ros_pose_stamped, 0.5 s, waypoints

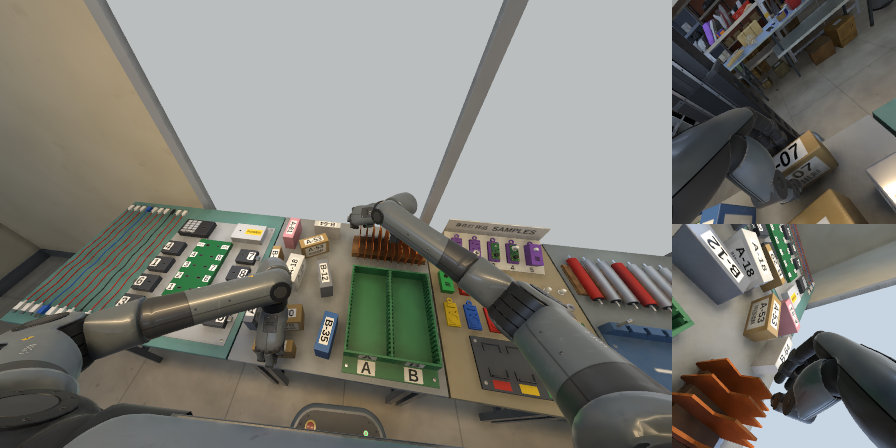R 697 -37 141, 50 -4 -87, 6 100 -2, 12, tips 17 33 123, 25 61 125, 6 62 125, -13 40 67. L 296 194 69, 1 0 -100, 100 3 1, 38, tips 17 -19 124, 26 -74 124, 6 -74 124, -13 -40 67. Base. Camera 130 7 742, 68 6 -73, 9 -100 0
right_pose: {position: {x: 0.6973, y: -0.0370, z: 0.1407}, orientation: {x: 0.026, y: 0.966, z: -0.015, w: 0.258}}
right_gripper: {position: 0.0122}
right_thumb: {thumb_x: 0.0165, thumb_y: 0.0327, thumb_z: 0.1233}
right_index: {index_x: 0.0248, index_y: 0.0612, index_z: 0.1249}
right_middle: {middle_x: 0.0056, middle_y: 0.0615, middle_z: 0.1249}
right_ring: {ring_x: -0.0131, ring_y: 0.0403, ring_z: 0.0667}
left_pose: {position: {x: 0.2960, y: 0.1943, z: 0.0692}, orientation: {x: 0.697, y: 0.717, z: 0.001, w: 0.004}}
left_gripper: {position: 0.0383}
left_thumb: {thumb_x: 0.0172, thumb_y: -0.0194, thumb_z: 0.1235}
left_index: {index_x: 0.0260, index_y: -0.0742, index_z: 0.1243}
left_middle: {middle_x: 0.0056, middle_y: -0.0740, middle_z: 0.1241}
left_ring: {ring_x: -0.0131, ring_y: -0.0405, ring_z: 0.0670}
base: {forward: 0.0000, left: 0.0000, turn_left: 0.000}

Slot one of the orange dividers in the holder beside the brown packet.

right_pose: {position: {x: 0.6946, y: -0.0344, z: 0.1102}, orientation: {x: 0.027, y: 0.965, z: -0.010, w: 0.260}}
right_gripper: {position: 0.0120}
right_thumb: {thumb_x: 0.0165, thumb_y: 0.0323, thumb_z: 0.1241}
right_index: {index_x: 0.0244, index_y: 0.0614, index_z: 0.1249}
right_middle: {middle_x: 0.0056, middle_y: 0.0611, middle_z: 0.1250}
right_ring: {ring_x: -0.0131, ring_y: 0.0403, ring_z: 0.0672}
left_pose: {position: {x: 0.2964, y: 0.1941, z: 0.0672}, orientation: {x: 0.697, y: 0.717, z: 0.001, w: 0.004}}
left_gripper: {position: 0.0256}
left_thumb: {thumb_x: 0.0172, thumb_y: -0.0265, thumb_z: 0.1235}
left_index: {index_x: 0.0257, index_y: -0.0670, index_z: 0.1243}
left_middle: {middle_x: 0.0056, middle_y: -0.0669, middle_z: 0.1242}
left_ring: {ring_x: -0.0132, ring_y: -0.0405, ring_z: 0.0670}
